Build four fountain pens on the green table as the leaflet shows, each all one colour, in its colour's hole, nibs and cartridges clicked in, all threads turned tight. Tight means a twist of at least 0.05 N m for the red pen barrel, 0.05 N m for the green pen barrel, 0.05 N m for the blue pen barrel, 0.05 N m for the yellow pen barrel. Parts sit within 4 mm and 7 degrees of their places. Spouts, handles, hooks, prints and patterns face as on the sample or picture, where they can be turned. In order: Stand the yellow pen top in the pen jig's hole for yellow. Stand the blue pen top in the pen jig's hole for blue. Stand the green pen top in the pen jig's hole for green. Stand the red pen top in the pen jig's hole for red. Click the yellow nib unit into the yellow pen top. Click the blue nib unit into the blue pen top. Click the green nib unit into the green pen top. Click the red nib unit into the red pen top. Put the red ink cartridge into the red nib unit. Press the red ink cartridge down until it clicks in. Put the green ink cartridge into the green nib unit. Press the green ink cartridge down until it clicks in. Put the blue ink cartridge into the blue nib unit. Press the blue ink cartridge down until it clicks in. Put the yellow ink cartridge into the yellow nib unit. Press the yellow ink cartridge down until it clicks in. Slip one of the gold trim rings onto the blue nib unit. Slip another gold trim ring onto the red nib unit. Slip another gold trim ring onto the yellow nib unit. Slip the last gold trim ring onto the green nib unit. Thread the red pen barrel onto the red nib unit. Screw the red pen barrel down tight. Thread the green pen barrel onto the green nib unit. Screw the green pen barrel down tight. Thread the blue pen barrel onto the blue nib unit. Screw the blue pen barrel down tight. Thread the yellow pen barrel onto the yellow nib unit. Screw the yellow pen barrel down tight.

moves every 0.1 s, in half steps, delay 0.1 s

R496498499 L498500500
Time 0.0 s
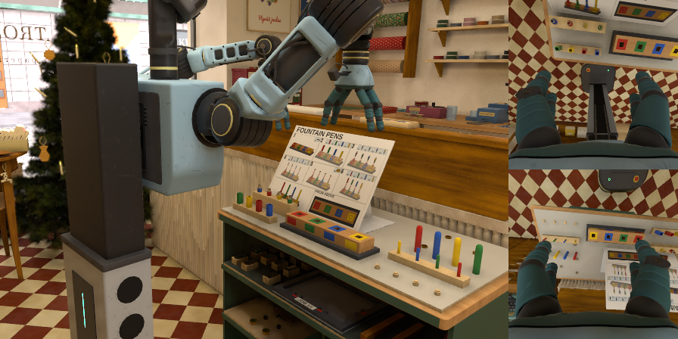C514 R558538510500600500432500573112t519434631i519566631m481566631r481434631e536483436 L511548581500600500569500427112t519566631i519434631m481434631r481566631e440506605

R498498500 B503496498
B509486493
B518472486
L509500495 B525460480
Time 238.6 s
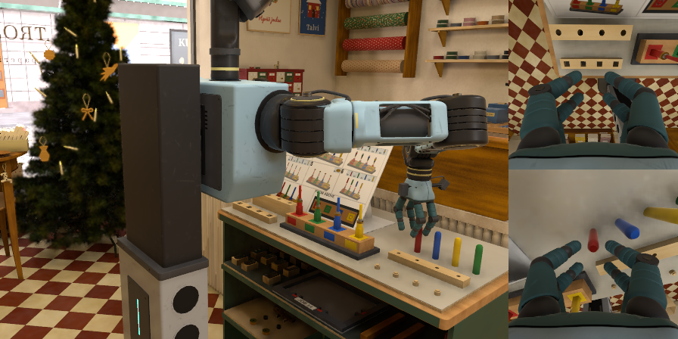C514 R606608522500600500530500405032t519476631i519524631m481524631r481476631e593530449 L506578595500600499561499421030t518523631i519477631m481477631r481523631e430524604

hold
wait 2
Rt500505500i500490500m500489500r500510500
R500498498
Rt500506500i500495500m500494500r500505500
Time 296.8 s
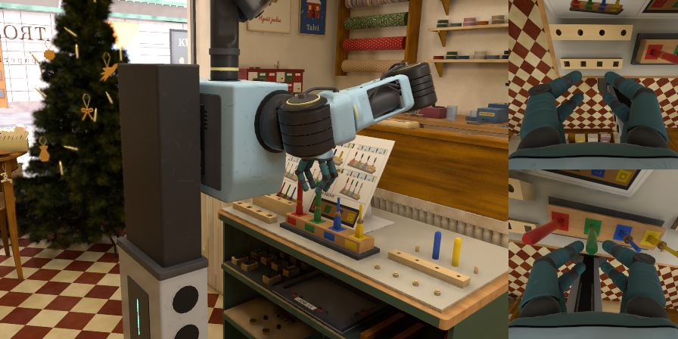C514 R546587547500600500588500452024t518480631i519520631m481519631r481480631e582517481 L506578595500600499561499421030t518523631i519477631m481477631r481523631e430524604

R523500495500350500500
R522500501500350500500
R521498505500352500500
R521500509500352500500
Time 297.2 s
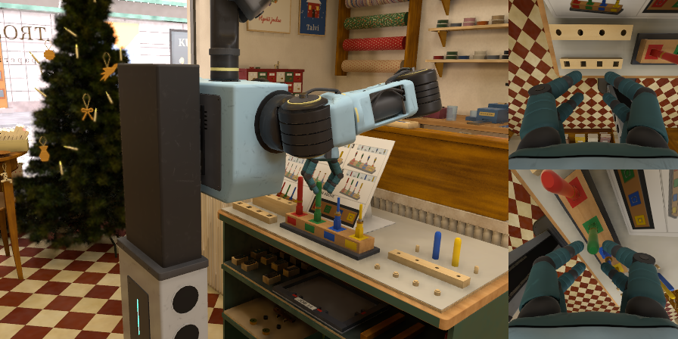C514 R550587547500600500593500536024t518480631i519520631m481519631r481480631e584520479 L506578595500600499561499421030t518523631i519477631m481477631r481523631e430524604

R516500513500350500500
R511500518500350500500
R507498519500350500500
R504498517500376500500e491506517
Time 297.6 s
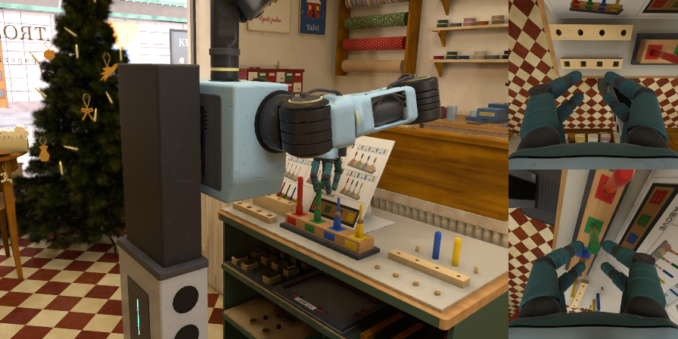C514 R552587549500600500533500594024t518480631i519520631m481519631r481480631e583523480 L506578595500600499561499421030t518523631i519477631m481477631r481523631e430524604

R500498510500422500500
hold
hold
hold
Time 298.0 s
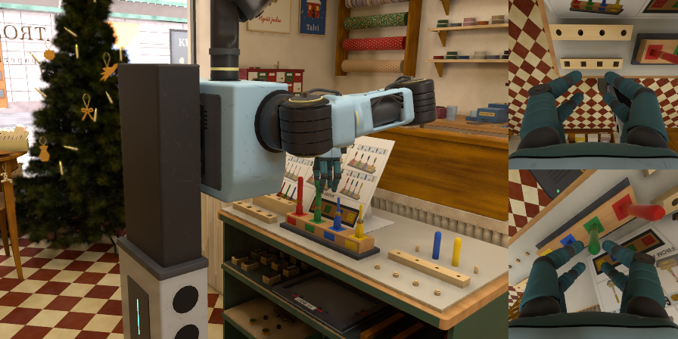C514 R552587552500600499488501599024t518480631i519520631m481519631r481480631e583523482 L506578595500600499561499421030t518523631i519477631m481477631r481523631e430524604

hold
R500498498502496500500t500505500i500495500m500496500r500504500
R500498498502492500500
Rt500505500i500495500r500504500
R501500496500498500500t500504500i500496500m500496500r500504500
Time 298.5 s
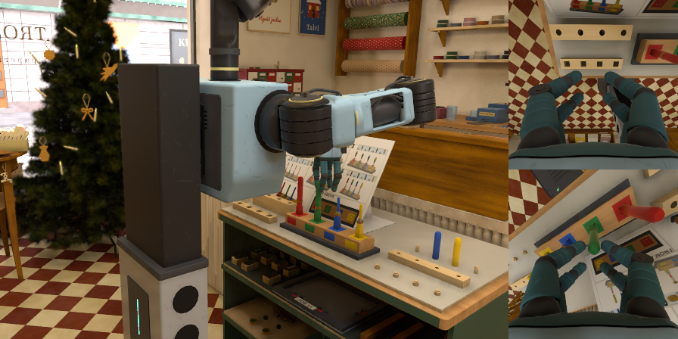C514 R553587552500600500486500599016t518484631i519516631m481517631r481483631e583523482 L506578595500600499561499421030t518523631i519477631m481477631r481523631e430524604

R499500496500508500500t500502499i500496499m500497499r500503499
R499500494500524500500t500505498i500492497m500493498r500507498
R498500488500562500500t500507497i500488495m500491496r500510496
R497500479500602500500m500492497
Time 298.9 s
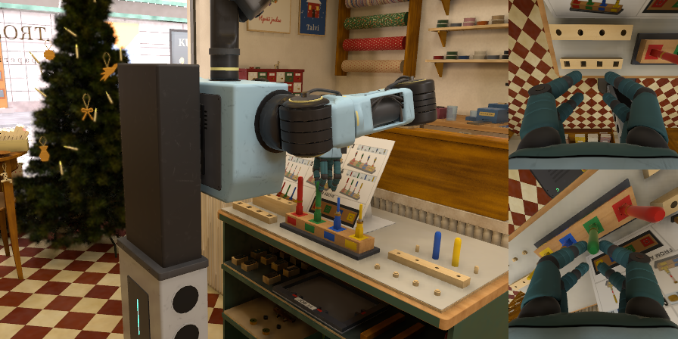C514 R553587551500600500493500600012t518486631i519514631m481512630r481488630e583523481 L506578595500600499561499421030t518523631i519477631m481477631r481523631e430524604

R494498475500632500500t501508497i500488495m500493497r500507497
R489498476500644500500i500488495
R485498480500648500500e501482492
R482500483500650500500t500508497
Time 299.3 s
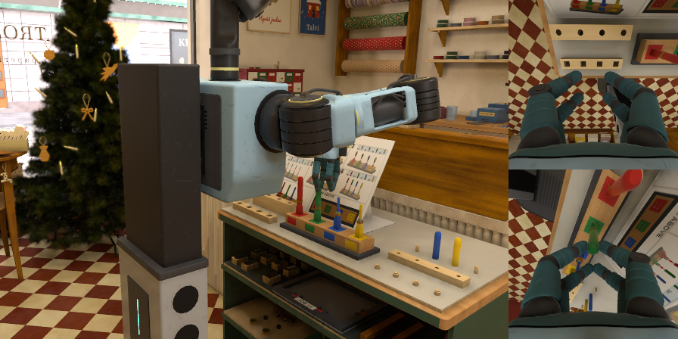C514 R552587548500600500562500579011t519487630i519514631m481507628r481493628e584521479 L506578595500600499561499421030t518523631i519477631m481477631r481523631e430524604

R480500487500650500500
R477500491500648500500
R476500496500648500500
R478498501500648500500e488482514
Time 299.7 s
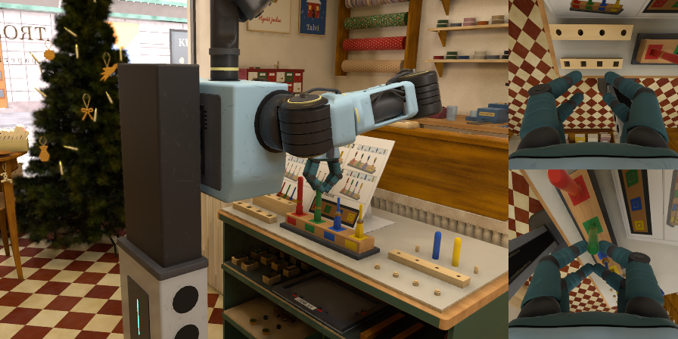C514 R548587546500600500600500504011t519487630i519514631m481507628r481493628e583519480 L506578595500600499561499421030t518523631i519477631m481477631r481523631e430524604

R479498505500650500500e485480516
R480498509500650500500e483480520
R484498514500648500500e481482521
R487500518500648500500
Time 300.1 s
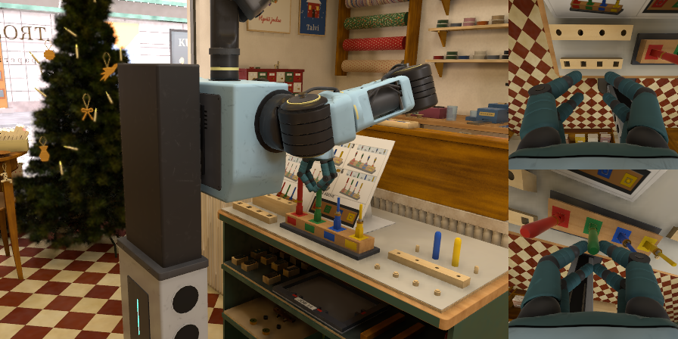C514 R545587548500600500568500427011t519487630i519514631m481507628r481493628e580515483 L506578595500600499561499421030t518523631i519477631m481477631r481523631e430524604

R491500519500648500500
R497500520500648500500
R501498518500648500500
R507498519502648500500
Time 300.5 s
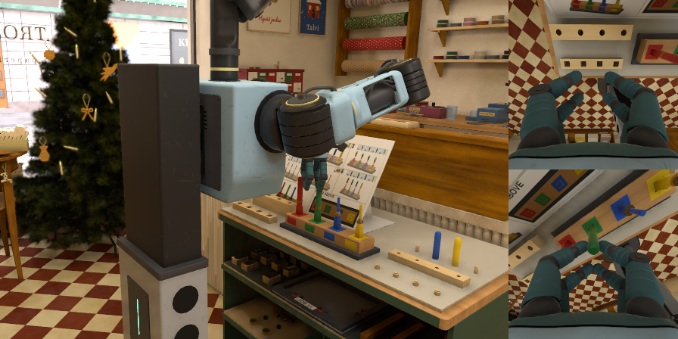C514 R543587552500600500489499401011t519487630i519514631m481507628r481493628e577513486 L506578595500600499561499421030t518523631i519477631m481477631r481523631e430524605

R511498518500650498500
R516498515500650498500
R519498511500648500500e485478508
R521498505502648500500
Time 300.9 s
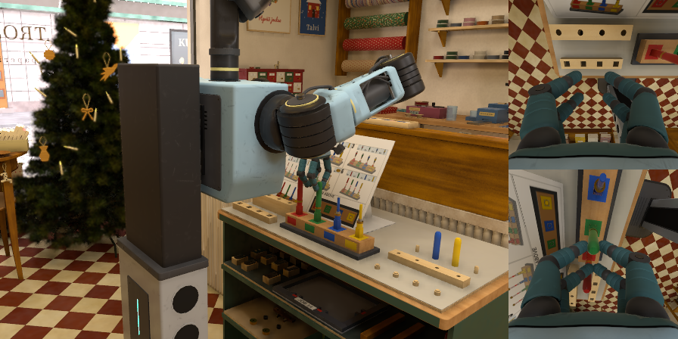C514 R545587555500600500417500444011t519487630i519514631m481507628r481493628e575510488 L506578595500600499561499421030t518523631i519477631m481477631r481523631e430524605

R522500499500648500500
R523500495500648500500
R522500491500648500500
R520498489500640500500
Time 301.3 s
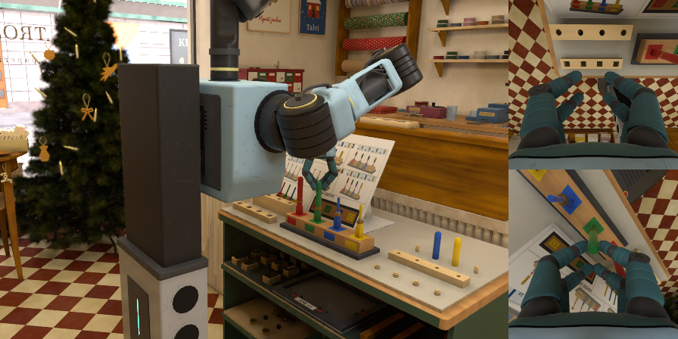C514 R549587555500600500404500527011t519487630i519514631m481507628r481493628e573506487 L506578595500600499561499421030t518523631i519477631m481477631r481523631e430524604

R514498490500600500500i501487495
R507498491500554500500
hold
Rt500506498i501489496m500498500r500502500
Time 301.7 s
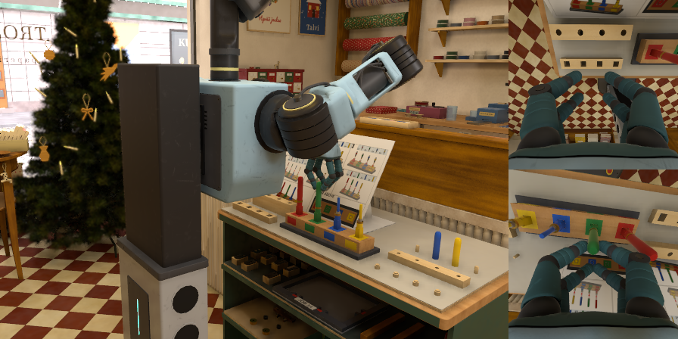C514 R551587554500600500432500573011t519487630i519514631m481507628r481493628e573504486 L506578595500600499561499421030t518523631i519477631m481477631r481523631e430524605

Rt500503499i501493498m500502501r500498501
R498498498500500500500i501495498m500503501r500497501
Ri501494498m500503501r500497501
R498500498500502500500t500502500i501497499m500501500r500499500
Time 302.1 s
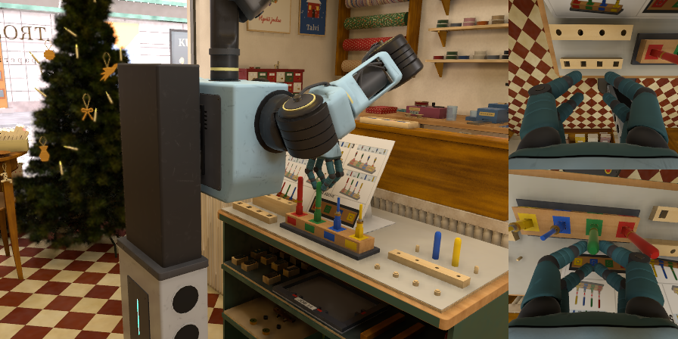C514 R551587554500600500432500574012t519486630i519514631m481509629r481491629e573504486 L506578595500600499561499421030t518523631i519477631m481477631r481523631e430524604

R501500496500506500500t500501500i500499500m500498500r500502500
Rt500498500i500502500m500500499r500500499
R501498496500500500500t500496500i500504500m500503500r500497500
R496498499500470500500t500495500i500504500m500504500r500496500
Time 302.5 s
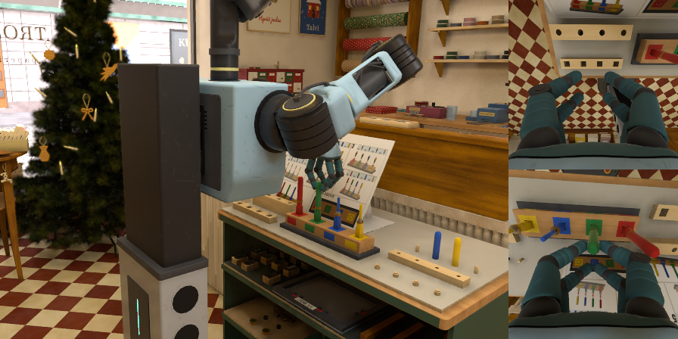C514 R552587554500600500434500575016t519484631i519516631m481509628r481491628e573503486 L506578595500600499561499421030t518523631i519477631m481477631r481523631e430524605

R489498504500426500500t500497500m500505501r500495501
R483498508502388500500t500498500i500502500m500506502r500494502
R479500505502368500500m500507502r500493502
R477500503502362500500t500499500i500501500m500506502
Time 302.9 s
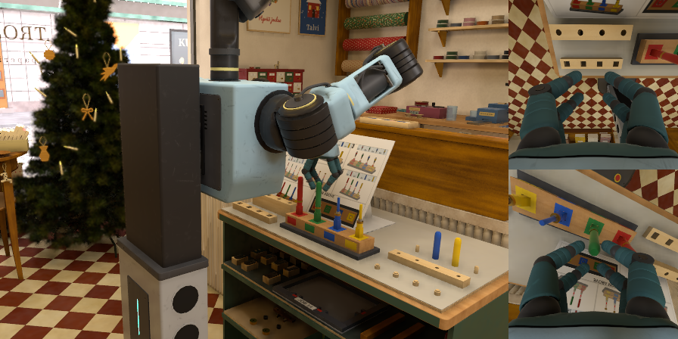C514 R549587555500600500405500532022t519481631i519519631m481515630r481485630e574507487 L506578595500600499561499421030t518523631i519477631m481477631r481523631e430524604

R478498497500360500500r500496501
R479498493500358500500m500503501
R479498489500358500500
R480500485500358500500r500499500
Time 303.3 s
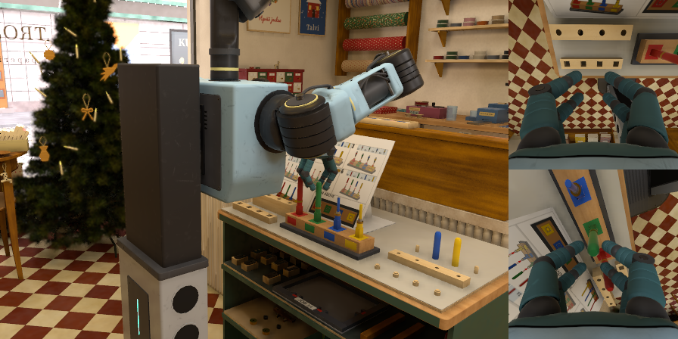C514 R546587555500600500412500452023t519480631i519520631m481519631r481481631e575511487 L506578595500600499561499421030t518523631i519477631m481477631r481523631e430524604

R485500482500360500500e509514495
R487500478502360500500e511512492
R491498476502358500500
R496498475500358500500
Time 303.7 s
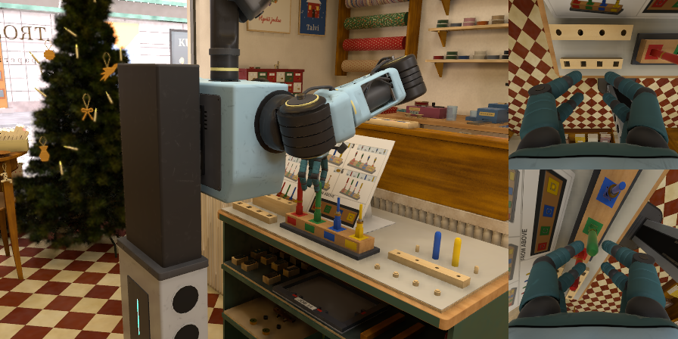C514 R543587552500600500475500403023t519480631i519520631m481520631r481480631e577513486 L506578595500600499561499421030t518523631i519477631m481477631r481523631e430524604

R502500474500358500500
R506500477500360500500
R509500477500360500500
R513498480500358500500
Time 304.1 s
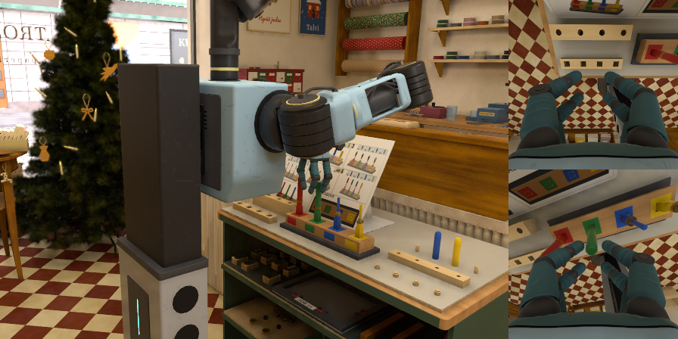C514 R544587548500600500554500416023t519480631i519520631m481520631r481480631e580516483 L506578595500600499561499421030t518523631i519477631m481477631r481523631e430524604

R517498482500358500500e515512482
R520500487500358500500e513512484
R522500491500360500500e510512487
R521500495500360500500e510516489
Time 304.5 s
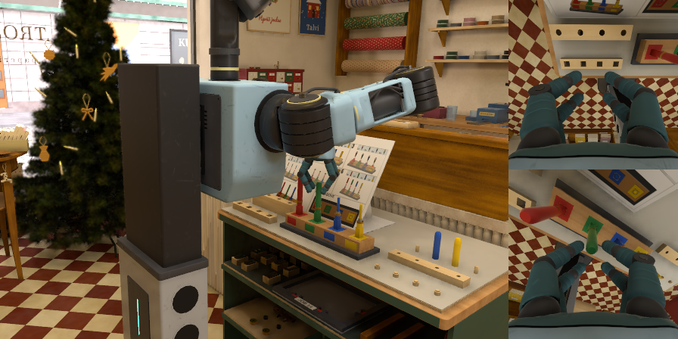C514 R547587546500600500598500483023t519480631i519520631m481520631r481480631e583518480 L506578595500600499561499421030t518523631i519477631m481477631r481523631e430524604

R522498501500358500500e507516493
R518498503500382500500e505512497
R510500501500426500500
hold
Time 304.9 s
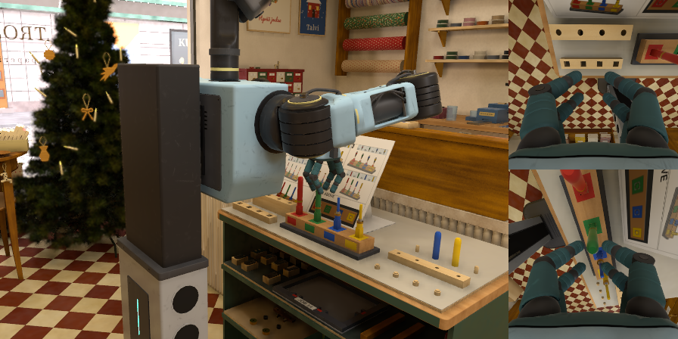C514 R550587547500600500587500550023t519480631i519520631m481520631r481480631e584520479 L506578595500600499561499421030t518523631i519477631m481477631r481523631e430524604

hold
hold
R501498496
Rt500505500i500495500m500495500r500504500
R500498498500496500500
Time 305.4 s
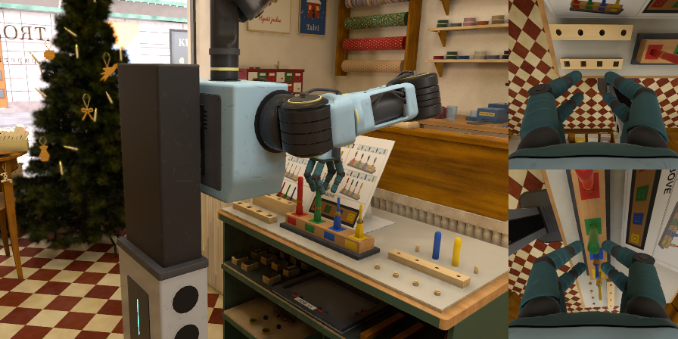C514 R550587547500600500585500553022t519481631i519519631m481519631r481481631e584520479 L506578595500600499561499421030t518523631i519477631m481477631r481523631e430524604

R500500498500492500500i500495500m500495500
Rt500503500i500496500m500496500r500504500
Rt500503499i500495498m500495498r500504499
R499498496502508500500t500506498i500491496m500491496r500508497
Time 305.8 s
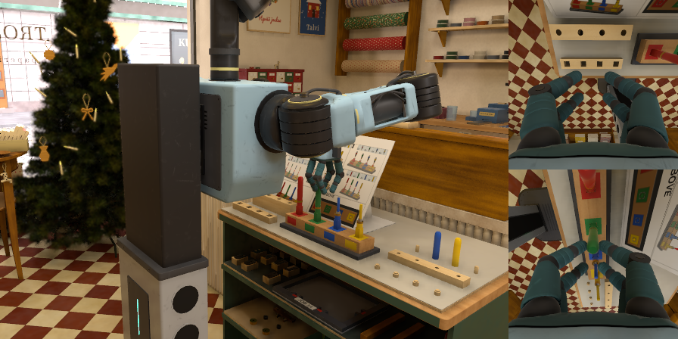C514 R551587547500600500583500556013t519485631i519515631m481514631r481485631e584521479 L506578595500600499561499421030t518523631i519477631m481477631r481523631e430524604

R497498495502522500500t500508497i500487495m500488495r500511496
R491498495500560500500
R485500494500596500500t500508497
R479500493500624500500t500508497r500505498
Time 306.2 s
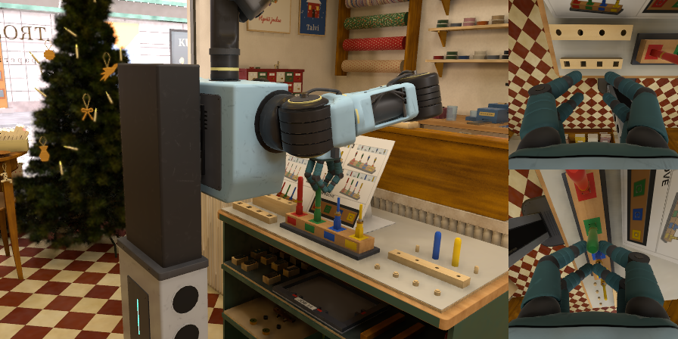C514 R549587547500600500595500531010t518486630i519513630m481506628r481493628e584520479 L506578595500600499561499421030t518523631i519477631m481477631r481523631e430524604

R478500497500634500500i500488495
R478498501500638500500e488480512
R479498505500640500500
R480498509500640500500
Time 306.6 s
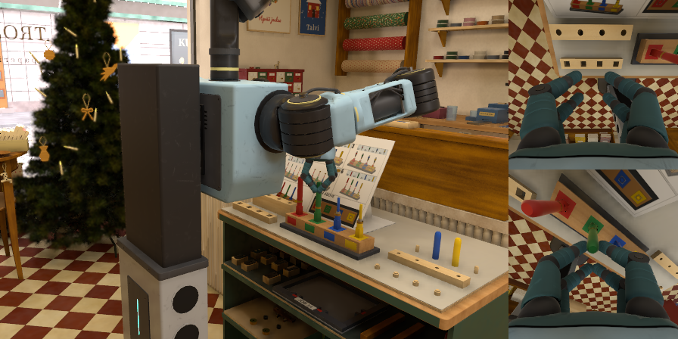C514 R546587547500600500589500454010t518487630i519513631m481506628r481493628e582517481 L506578595500600499561499421030t518523631i519477631m481477631r481523631e430524604

R484498512500638500500
R488500514500638500500
R491500517500638500500
R497498520500638498500
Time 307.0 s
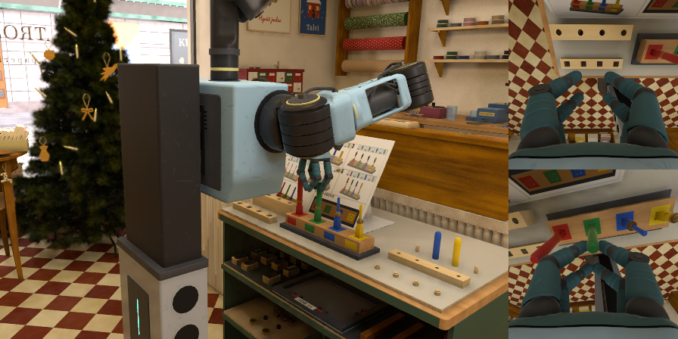C514 R543587550500600500529500404010t518487630i519513631m481506628r481493628e579515484 L506578595500600499561499421030t518523631i519477631m481477631r481523631e430524604

R499498520500638498500
R505498519500638500500e482480515
R508500517502638500500e484482512
R512498514502640500500
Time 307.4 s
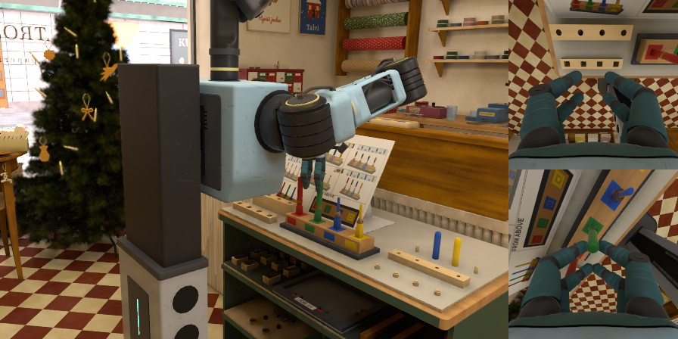C514 R544587553500600500451500413010t518487630i519513630m481506628r481493628e576512487 L506578595500600499561499421030t518523631i519477631m481477631r481523631e430524604

R515498510500640500500
R519498507500640500500
R521500505500638500500
R522500499500638500500
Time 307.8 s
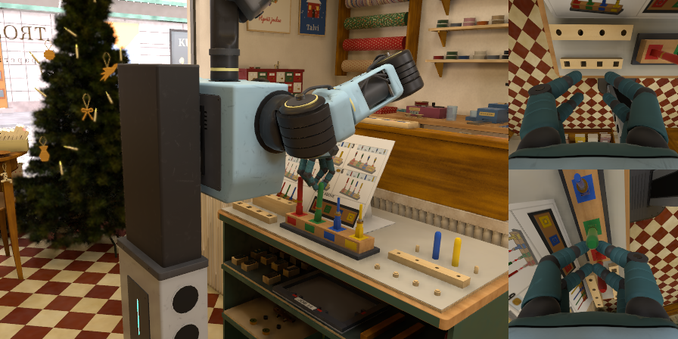C514 R547588556500600500403500476004t518489630i519509629m481506628r481493628e575510488 L506578595500600499561499421030t518523631i519477631m481477631r481523631e430524605

R521498495500638500500t500506498i500492497m500495498r500505498
R522498489500638500500i500494498
R518498487500630500500i500495499
R512498488500594500500t501502500m500497500r500503500
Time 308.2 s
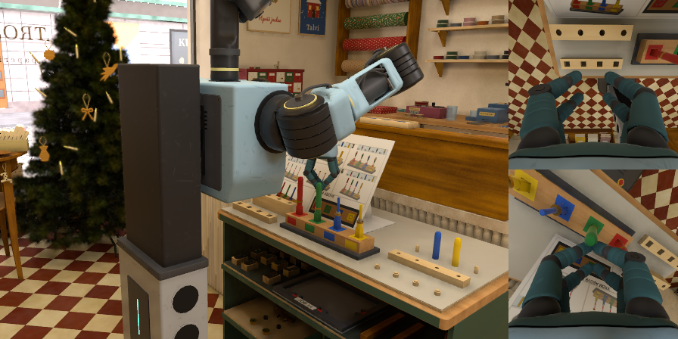C514 R551588555500600500415500552000t518492629i519505628m481505628r481493628e574506487 L506578595500600499561499421030t518523631i519477631m481477631r481523631e430524605

R503498490t501500500i500500501m500499500r500501500
Rt501498501i500503501m500502501r500500501
Rt500498501i500504501m500503501r500499501
Rt500495502i500508502m500507502r500495502
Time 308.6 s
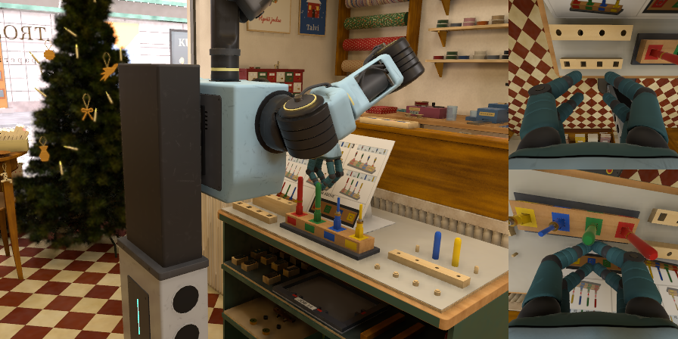C514 R552587555500600501428500570000t518491630i519507629m481507629r481492629e574505486 L506578595500600499561499421030t518523631i519477631m481477631r481523631e430524604

Rt501495502m500506502
R497500493500502500500t501487502i500512502m500511502r500489502
R499500492500506500500t501486501m500509501r500491501
R497500495500486500500t501488500r500493500
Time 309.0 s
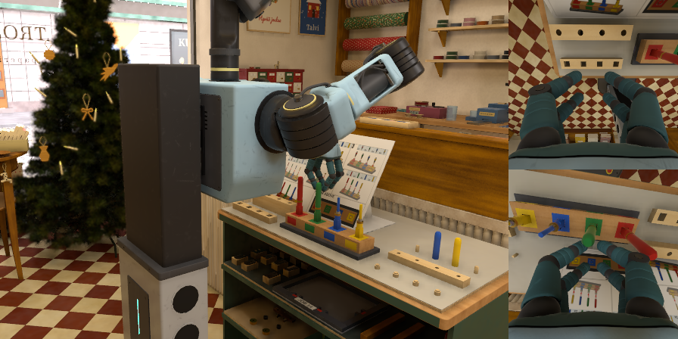C514 R551587554500600500430500571021t519480632i519517631m481517631r481483631e574505486 L506578595500600499561499421030t518523631i519477631m481477631r481523631e430524604

R492500501500448500500t500497500i500503500
R489500504500420500500t500503500
R487500504500414500500
R490498502500428500500
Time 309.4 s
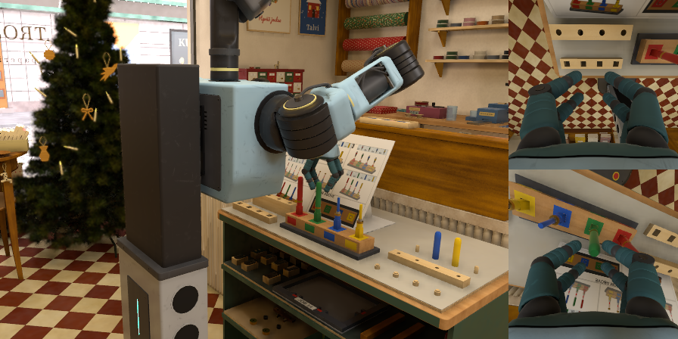C514 R550588555500600500409500542025t519478632i519520631m481520631r481480631e574507487 L506578595500600499561499421030t518523631i519477631m481477631r481523631e430524604

R490498500500448500500
R494498499500468500500
R496500497500482500500
R498500498500490500500
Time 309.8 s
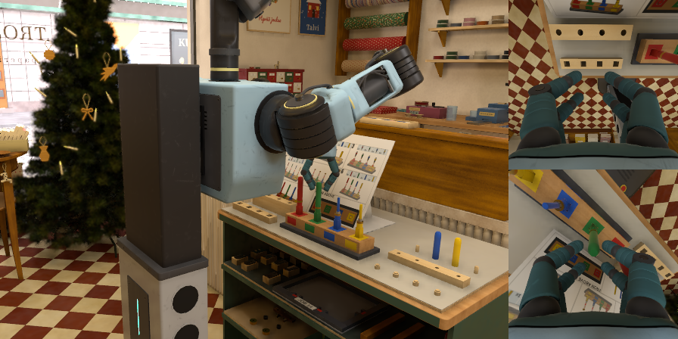C514 R549587556500600500402500519024t519479632i519520631m481520631r481480631e574508487 L506578595500600499561499421030t518523631i519477631m481477631r481523631e430524604

hold
hold
hold
R498498500500496500500t500506500i500495500m500495500r500505500
R498498502500492500500
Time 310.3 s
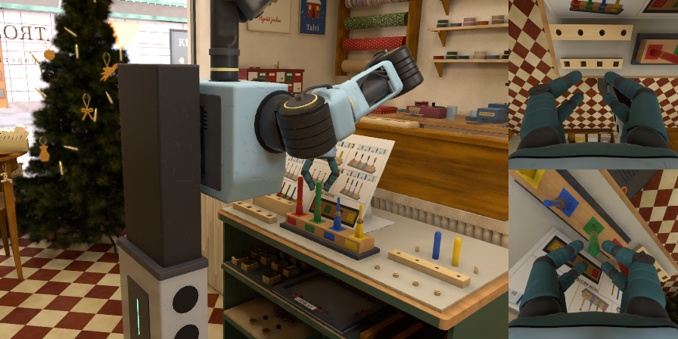C514 R549588556500600500401500516023t519480632i519519631m481519631r481481631e574509487 L506578595500600499561499421030t518523631i519477631m481477631r481523631e430524604

Rt500506499i500495500m500495500
Ri500497499m500497499r500503499
Rt500509496i500488495m500488495r500512495
R501498496502504498500t500515493i500477489m500478489r500521490
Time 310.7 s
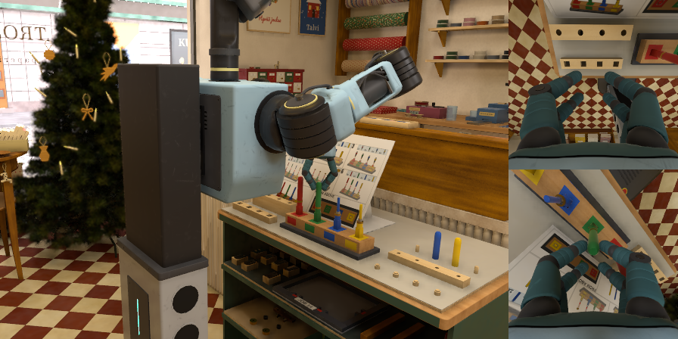C514 R548588556500600500401500513012t519486631i519515631m481513630r481487630e574509488 L506578595500600499561499421030t518523631i519477631m481477631r481523631e430524604

R503498496502526498500t500519491i500472485m500474486r500525486
R507498495500550500500t500517492m500481490r500518490e494486499
R509498493500564500500
R511498494500568500500
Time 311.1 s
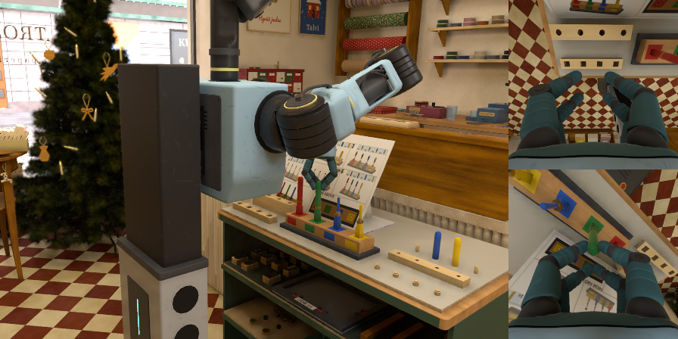C514 R549587556500600500405500530009t519488630i519513630m481505627r481494627e574508488 L506578595500600499561499421030t518523631i519477631m481477631r481523631e430524604

R509500491500566500500m500483490
R509500491500562500500
R507500493500544500500
hold
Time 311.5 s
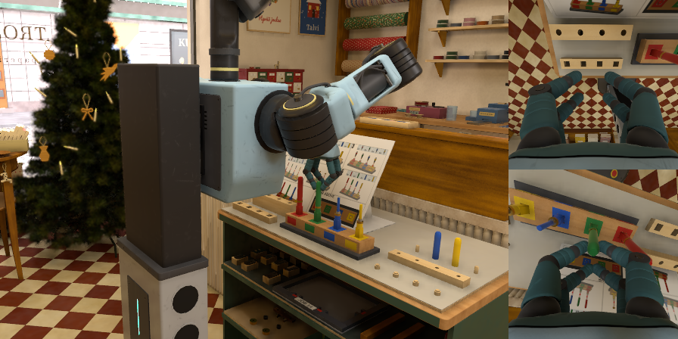C514 R551588555500600500424500565009t519488630i519513630m481505627r481494627e573505487 L506578595500600499561499421030t518523631i519477631m481477631r481523631e430524604

hold
hold
hold
R498498498500496500500t500509497i500486494m500491496r500509496
R498498498500492500500t500501500i500501500m500499500r500499500
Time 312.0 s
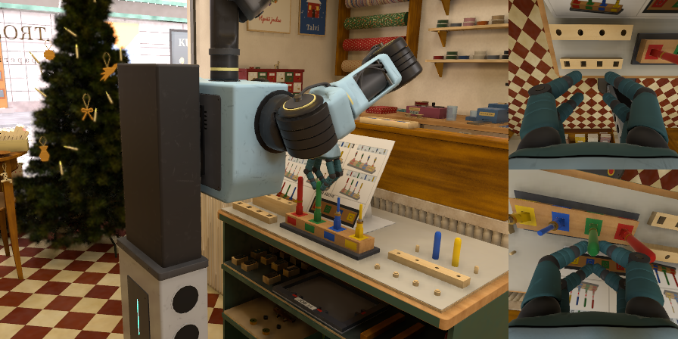C514 R551588555500600500426500567009t518488630i519513630m481505627r481494627e573505487 L506578595500600499561499421030t518523631i519477631m481477631r481523631e430524604

Rt500498500i500502500m500502500r500498500
R498498498t500496500i500504500m500504500r500496500
R498488498t500490500i500508500m500512501r500490501
R500472498t500489500i500509500m500514502r500488502
